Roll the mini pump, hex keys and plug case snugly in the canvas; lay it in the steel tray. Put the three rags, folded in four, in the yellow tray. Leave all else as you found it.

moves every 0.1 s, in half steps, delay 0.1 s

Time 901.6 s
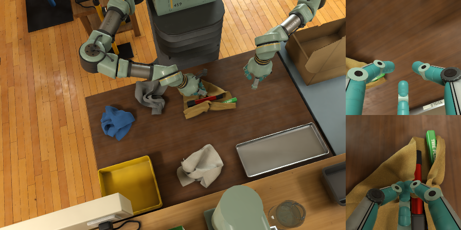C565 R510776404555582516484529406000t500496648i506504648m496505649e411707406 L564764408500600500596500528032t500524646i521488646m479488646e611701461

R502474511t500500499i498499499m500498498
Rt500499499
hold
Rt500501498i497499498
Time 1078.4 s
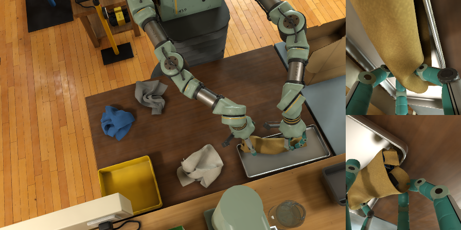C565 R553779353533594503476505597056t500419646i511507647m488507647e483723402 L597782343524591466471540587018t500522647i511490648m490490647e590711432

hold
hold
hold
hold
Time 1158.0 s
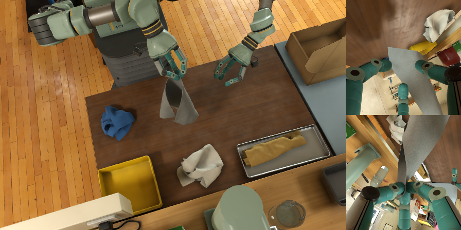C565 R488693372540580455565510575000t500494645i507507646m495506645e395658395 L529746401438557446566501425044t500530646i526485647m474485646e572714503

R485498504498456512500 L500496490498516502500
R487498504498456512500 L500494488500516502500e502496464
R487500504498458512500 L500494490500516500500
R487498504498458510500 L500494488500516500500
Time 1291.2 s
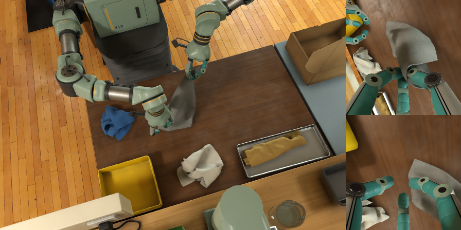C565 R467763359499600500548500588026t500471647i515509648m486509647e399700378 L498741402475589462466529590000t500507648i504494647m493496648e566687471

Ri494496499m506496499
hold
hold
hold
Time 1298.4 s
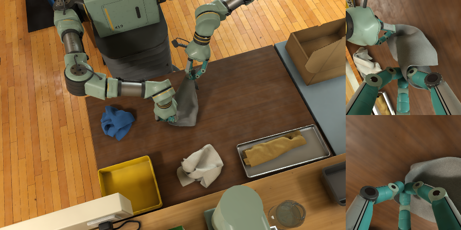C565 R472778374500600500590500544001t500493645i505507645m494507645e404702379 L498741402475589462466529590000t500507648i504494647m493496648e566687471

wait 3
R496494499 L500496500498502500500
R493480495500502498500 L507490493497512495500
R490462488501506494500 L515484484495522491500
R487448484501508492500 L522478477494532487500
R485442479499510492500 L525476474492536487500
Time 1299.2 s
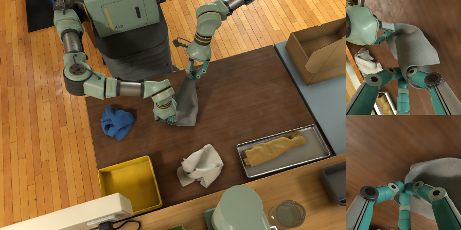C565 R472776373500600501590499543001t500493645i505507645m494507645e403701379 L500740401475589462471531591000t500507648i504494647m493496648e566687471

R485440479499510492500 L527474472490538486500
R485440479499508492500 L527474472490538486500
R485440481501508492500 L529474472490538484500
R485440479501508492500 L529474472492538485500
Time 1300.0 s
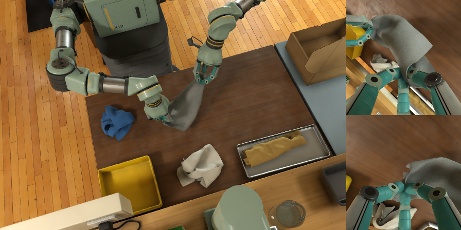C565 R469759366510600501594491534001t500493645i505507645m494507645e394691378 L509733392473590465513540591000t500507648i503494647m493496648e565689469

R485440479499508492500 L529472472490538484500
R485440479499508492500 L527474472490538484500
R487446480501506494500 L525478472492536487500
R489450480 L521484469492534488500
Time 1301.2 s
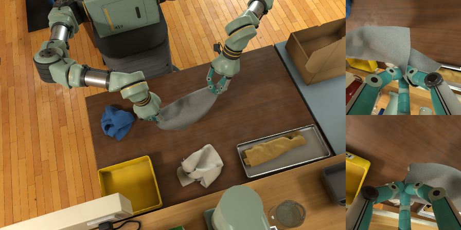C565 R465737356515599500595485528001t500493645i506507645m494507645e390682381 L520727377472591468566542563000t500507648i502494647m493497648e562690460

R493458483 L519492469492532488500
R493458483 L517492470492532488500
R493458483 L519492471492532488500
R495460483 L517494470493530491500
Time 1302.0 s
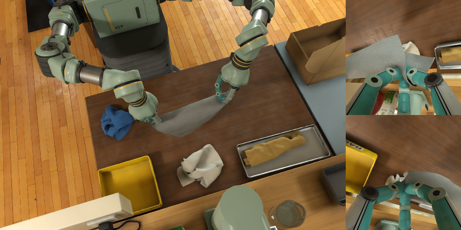C565 R464726350515599500595485528001t500493645i506507645m494507645e392677383 L526726368472591471585538536000t500507648i502494647m493498648e559691452

hold
hold
hold
hold
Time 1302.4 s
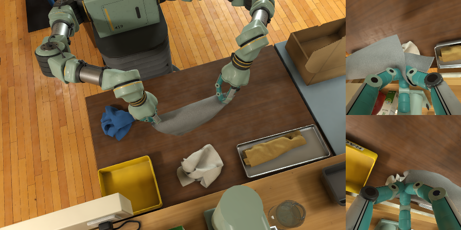C565 R464726350515599500595485528001t500493645i506507645m494507645e393677383 L526726368472591471585538536000t500507648i502494647m493498648e559691452

hold
hold
hold
hold
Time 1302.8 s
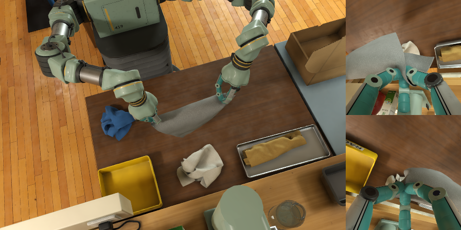C565 R464726350515599500595485528001t500493645i506507645m494507645e393677383 L526726368472591471585538536000t500507648i502494647m493498648e559691452

hold
hold
hold
hold
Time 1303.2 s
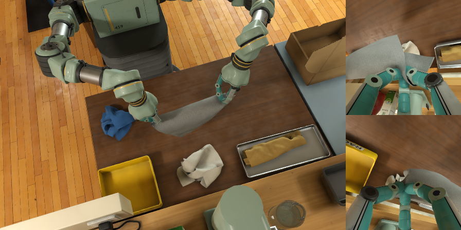C565 R464726350515599500595485528001t500493645i506507645m494507645e393677383 L526726368472591471585538536000t500507648i502494647m493498648e559691452

hold
hold
hold
hold
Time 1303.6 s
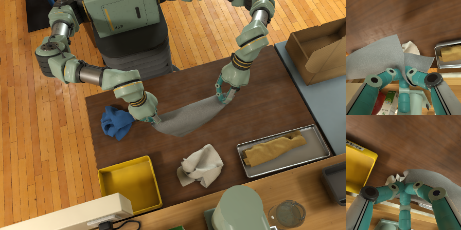C565 R464726350515599500595485528001t500493645i506507645m494507645e393677383 L526726368472591471585538536000t500506648i502494646m493498648e559691452

hold
hold
hold
hold
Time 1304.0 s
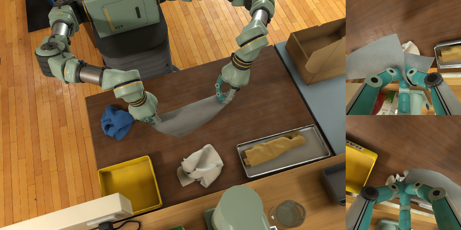C565 R464726350515599500595485528001t500493645i506507645m494507645e393677383 L526726368472591471585538536000t500506648i502494646m493498648e559691452

hold
hold
hold
hold
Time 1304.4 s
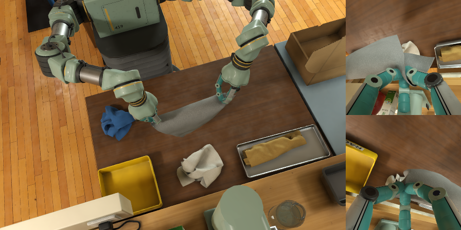C565 R464726350515599500595485528001t500493645i506507645m494507645e393677383 L526726368472591471585538536000t500506648i502494646m493498648e559691452

hold
hold
hold
R495506507e502500500 L497504508
R494514511 L494512511
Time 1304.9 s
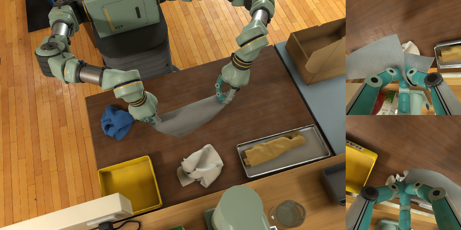C565 R464726350515599500595485528001t500493645i506507645m494507645e393677383 L526726368472591471585538536000t500506648i502494646m493498648e559691452

R493520515 L493520515
R493524515 L493522515
R493526515 L493522515
R493526515 L493522515
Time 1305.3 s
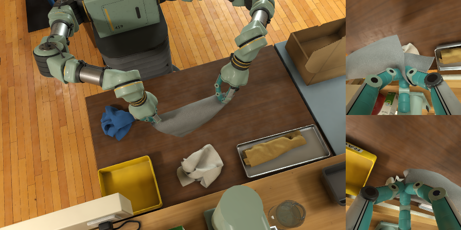C565 R464729352515599500595485528001t500493645i506507645m494507645e391677383 L526729370472591471585538536000t500506648i502494646m493498648e560693453

R493526515 L493522517
R493526517 L493524517500504500500
R490526521 L492524521496510497500
R490526525 L490524525495520493500
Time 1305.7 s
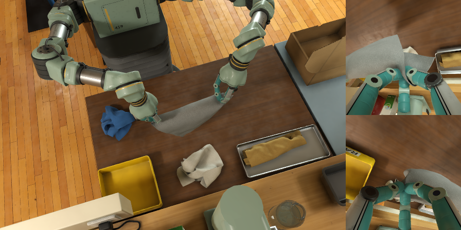C565 R463733354515599500595485528001t500493645i506507645m494507645e389679381 L525733372472591471585538536000t500506648i502494646m493498648e562695455

R489526529 L489524529491526490500
R489526531 L489524531491530490500
R489526531 L489526531491530490500
R489526531 L489524531491530490500
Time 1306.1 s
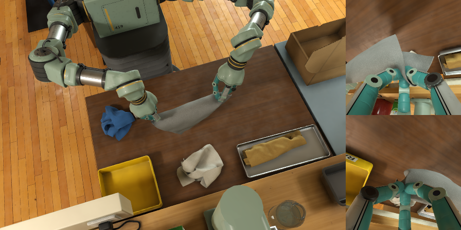C565 R462737358515599500595485528001t500493645i506507645m494507645e386680381 L524737376472591471590536524000t500506648i502494646m493498648e564699458

R489526531 L489524531489532490500
R487526530 L489524531489530490500
R486528532 L488526533491528492500
R486528534498498500500 L488526535491522492500
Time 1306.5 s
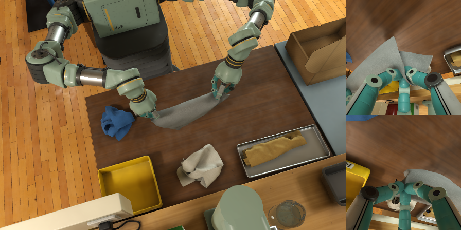C565 R461742362515599500595485528001t500493645i506507645m494507645e383682380 L523741380472591471595532507000t500506648i502493646m493498648e566702462

R488530536498496500500 L488528536493518495500
R487528538 L488528536492516497500
R487530538498496500500 L488528536492514497500
R488530536498496500500 L488528536492514497500
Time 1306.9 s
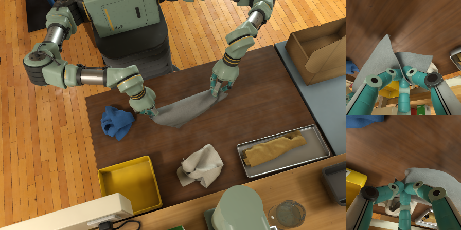C565 R459747367515599499595486529001t500493645i505507645m494507645e380683379 L522746385471591470596529496000t500507648i501493646m492498648e568705466

R488530536498496500500 L488528536490514496500
R488530536498496500500 L487528538492516497500
R486530536496496499500 L487526538490516496500
R485530538496496499500 L487526538492516497500
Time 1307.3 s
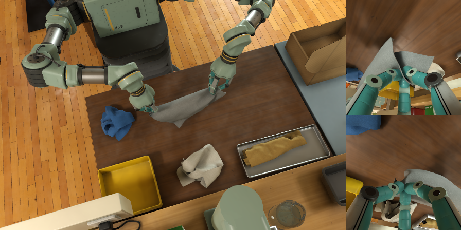C565 R458752373515599498594486531001t500493645i505507645m494507645e379685379 L520751391470590468595527487000t500506648i501493646m492498648e569709471

R485530538496496499500 L488526536492514497500
R487530538498496498500 L486528536493514495500
R488530536498496500500 L488528536493514495500
R488530536498496500500 L488530536490516496500
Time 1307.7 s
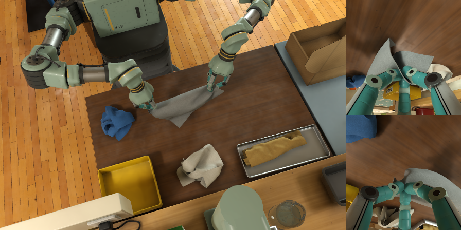C565 R456757378516599497593486534001t500493645i505507645m494507645e377687378 L518755396469589467595524478000t500506648i501493646m492498648e571712477

R488530536498496500500 L488528536492516497500
R488530536496496499500 L488528536492514497500
R488528536 L486526536494510497500
R488526535 L488524535
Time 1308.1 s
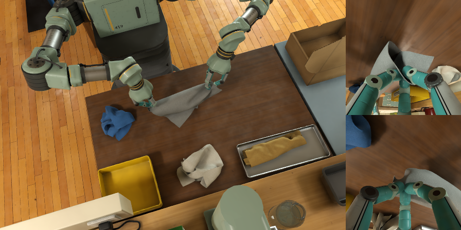C565 R455762383516599496592486536001t500493645i505507645m494507645e377689377 L517760401468588466593521470000t500506648i501493646m492498648e572714482

R488526535500498500500 L488524535
R488526533 L488524533
R488526533 L488524533
R488526533 L488524533
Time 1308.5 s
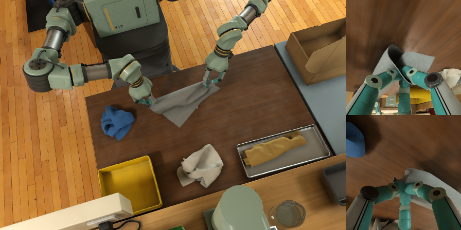C565 R453766389516599495592487537001t500493645i505507645m494507645e377690377 L515764406468588465592520467000t500507648i501493646m492498648e572716486

R488526533 L488522533
R488524533 L488522533
R488524533 L488522533
R488526533 L488524533
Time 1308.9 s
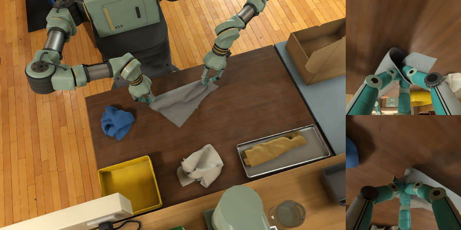C565 R452770393516599495592487537001t500493645i505507645m494507645e378692376 L514768411468588465592520467000t500507648i501493646m492498648e572717490

R488526533 L488524533
R488526533 L488524533
R488524533 L488522533
R486526532 L488522533
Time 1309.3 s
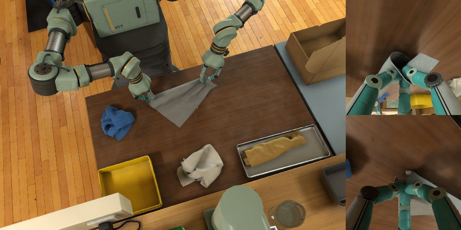C565 R450775398516599495592487537001t500493645i505507645m494507645e379695376 L513772416468588465592520467000t500507648i501493646m492498648e573718494

R486526532 L488522533
R488524533 L489522531
R492516523 L490516523
L493508515
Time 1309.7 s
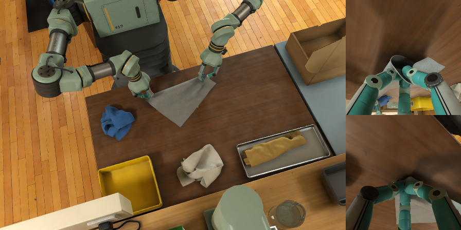C565 R449779403516599495592487537001t500493645i505507645m494507645e380697376 L511776421468588465592520467000t500507648i501493646m492498648e573719497

hold
R497500504
hold
hold
hold
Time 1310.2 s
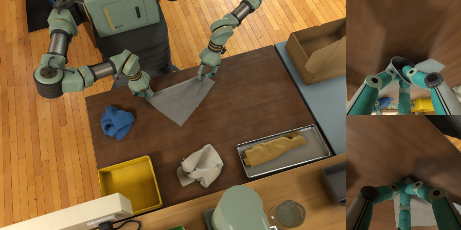C565 R449780404516599495592487537001t500493645i505507645m494507645e381698375 L511778423468588465592520467000t500507648i501493646m492498648e572719498

Lt500489492i493511492m515506490
Lt500507499i506503501m501498499
Lt500507499
Lt500507498
Lt500508498i502501500
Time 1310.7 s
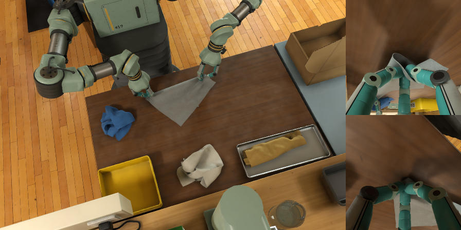C565 R449780404516599495592487537001t500493645i505507645m494507645e381698375 L511778423468588465592520467003t500513647i506495647m492497647e572719498

Lt500508498
Lt500511500
Lt500514501
Lt500515502
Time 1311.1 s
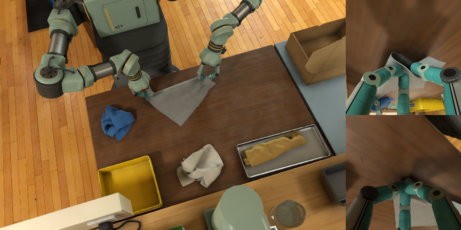C565 R449780404516599495592487537001t500493645i505507645m494507645e381698375 L511778423468588465592520467011t500524645i507496647m492497647e572719498

Lt500513501
hold
hold
hold
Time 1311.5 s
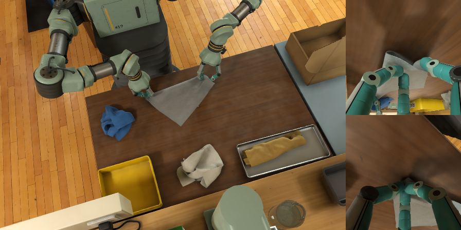C565 R449780404516599495592487537001t500493645i505507645m494507645e381698375 L511778423468588465592520467021t500539647i507496647m492496647e572719498

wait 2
L501486506
L506474511
L511464516
L511460518
L511458518
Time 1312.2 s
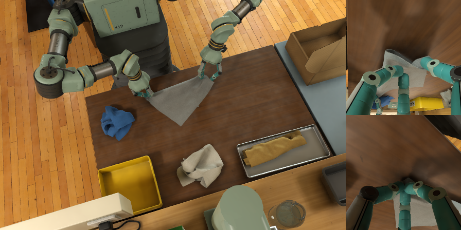C565 R449780404516599495592487537001t500493645i505507645m494507645e381698375 L512775424468588465592520467021t500539647i507496647m493496647e572718500

L510460514500502498500
L501466496501510494500
L488472476504520487500e505494436
L477478458505528483500e503494399
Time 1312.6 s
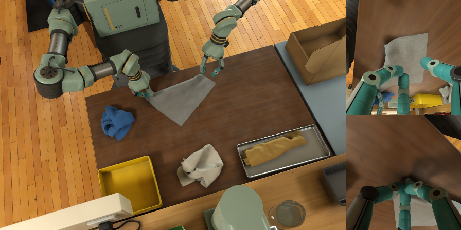C565 R449780405516599495592487537001t500493645i505507645m494507645e381698375 L514769426469588465592519466021t500539647i507496647m493496647e572715504

L470480448506532479500e499494382
L470484446506532479500
L468482448506532479500
L468482448506534479500
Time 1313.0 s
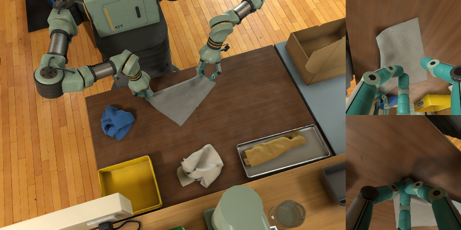C565 R449781404516599495592487537001t500493645i505507645m494507645e381698375 L510767419473592472587512453021t500539647i507496647m493496647e572715488

L468482448506534477500
L468482448506534477500
L468484448506534479500
L468494450505534481500
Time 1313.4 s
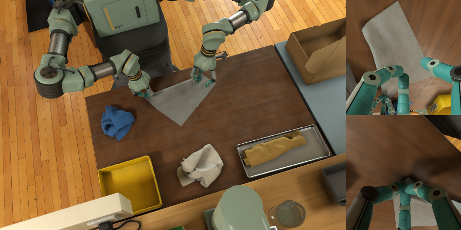C565 R449780404516599495592487537001t500493645i505507645m494507645e381698375 L506765411479596480578504438021t500539647i507496647m493496647e569713471

L466504452505534485500
R498498502 L465514454504536487500
L463518453504536488500
L465520456506536489500
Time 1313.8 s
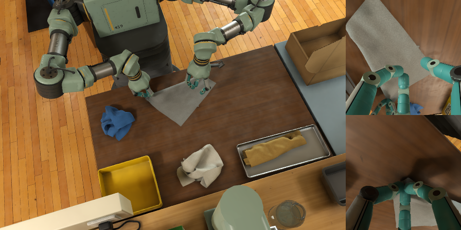C565 R449780404516599495592487537001t500493645i505507645m494507645e381698375 L502765403485598486566499425021t500539647i507496647m493496647e564711457

L463520455506536489500
L465520456506536489500
L463520455504536488500
L465520456504536488500
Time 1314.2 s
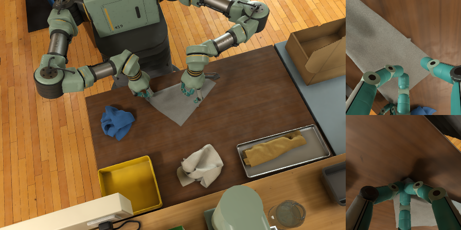C565 R449780404516599495592487537001t500493645i505507645m494507645e381698375 L496768396488599492550499413021t500539647i507496647m493496647e558713445

L463520455504536488500
L465520454504536487500
L463520455506536487500
L465520456506536487500
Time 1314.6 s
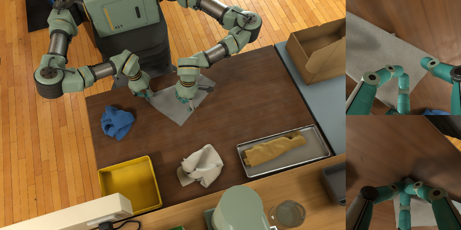C565 R448780404516599495592487537001t500493645i505507645m494507645e381698375 L491772389493600496532498405021t500539647i507496647m493496647e550714435

L465520458506534489500
L473522467503524492500
L481524479501514496500
L488526488
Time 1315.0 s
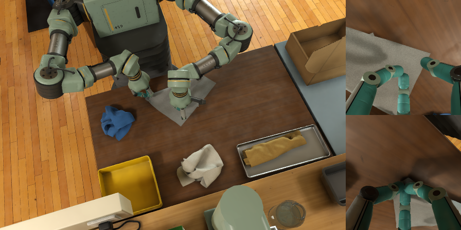C565 R448780404516599495592487537001t500493645i505507645m494507645e381698375 L486776382499600500515501401021t500539647i507496647m493496647e542716427

L491526494
L490528496
L491526494
L492518497
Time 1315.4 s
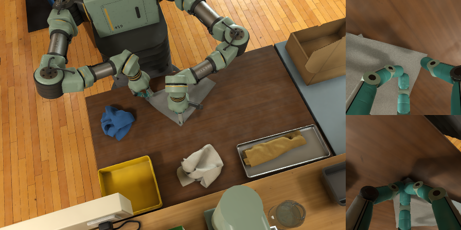C565 R448780404516599495592487537001t500493645i505507645m494507645e381698375 L485780380500600500512500401021t500539647i507496647m493496647e539719425

L496510499
hold
hold
hold
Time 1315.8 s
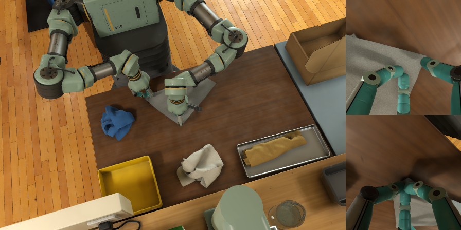C565 R448780404516599495592486537001t500493645i505507645m494507645e381698375 L484783380500600500512500401021t500539647i507496647m493496647e539721425

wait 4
L500496502
hold
hold
L500504502
L500512502
L500518502
L500520502
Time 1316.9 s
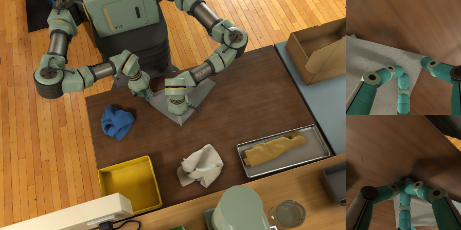C565 R448780404516599495592486537001t500493645i505507645m494507645e381698375 L484783380500600500512500401021t500539647i507496647m493496647e539722425

hold
hold
hold
hold
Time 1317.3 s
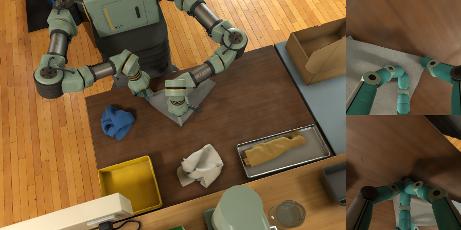C565 R448780404516599495592487537001t500493645i505507645m494507645e381698375 L484785380500600500512500401021t500539647i507496647m493497647e539723425

Lt500490500i495502496m505502496
Lt500493503
L500504502t500489501i496502497
Lt500487500
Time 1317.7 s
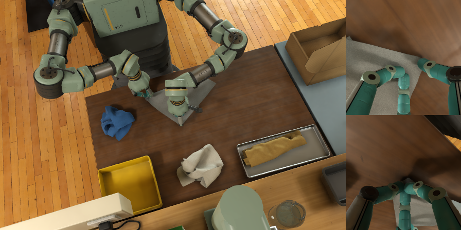C565 R448780404516599495592486537001t500493645i505507645m494507645e381698375 L484785379500600499512499401015t500534648i506497645m494498645e539724425

Lt500484498
Lt500485497
Lt500485496
Lt500485496
